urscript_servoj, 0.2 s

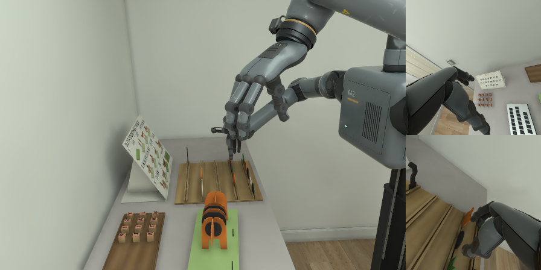R joints 4 78 -30 112 42 -98 137, 424 -514 102, 0 -1 -100, -25 -97 0, 58, tips 17 10 123, 27 86 125, 6 84 125, -16 84 121. L joints 99 96 -66 95 -95 91 -135, 539 333 533, 0 0 -100, -91 -42 0, 96, tips 17 13 122, 29 -106 123, 6 -107 125, -18 -107 121. Torso joints 770. Base. Camera 686 844 701, -9 -94 -34, -99 11 -4
servoj([0.0766, 1.3658, -0.5316, 1.9549, 0.7415, -1.7152, 2.3972]) # right
rq_move(100) # right
set_thumb([0.017, 0.010, 0.123]) # right
set_index([0.027, 0.086, 0.125]) # right
set_middle([0.006, 0.084, 0.125]) # right
set_ring([-0.016, 0.084, 0.121]) # right
servoj([1.7365, 1.6674, -1.1515, 1.6569, -1.6549, 1.5953, -2.3478]) # left
rq_move(0) # left
set_thumb([0.017, 0.013, 0.122]) # left
set_index([0.029, -0.106, 0.123]) # left
set_middle([0.006, -0.107, 0.125]) # left
set_ring([-0.018, -0.107, 0.121]) # left
set_torso([0.770])
set_base([0.000, 0.000, 0.0000])

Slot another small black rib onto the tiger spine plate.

servoj([0.0827, 1.3301, -0.5657, 1.9195, 0.7042, -1.6941, 2.4003]) # right
rq_move(118) # right
set_thumb([0.017, 0.014, 0.123]) # right
set_index([0.027, 0.082, 0.125]) # right
set_middle([0.006, 0.082, 0.125]) # right
set_ring([-0.016, 0.082, 0.121]) # right
servoj([1.7366, 1.6665, -1.1515, 1.6564, -1.6552, 1.5955, -2.3476]) # left
